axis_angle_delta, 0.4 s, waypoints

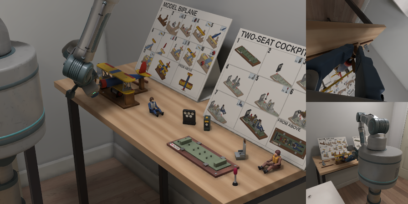R 406 -12 67, 62 55 -56, 0 71 70, 11. Base. Camera -704 -1334 726, 68 62 -39, 66 -75 -4

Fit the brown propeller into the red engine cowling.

position: 0.6 -0.2 0.0; rotation: 0.11 0.12 -0.99 0.5; gripper: 0.9
base: 0.0 0.0 0.0
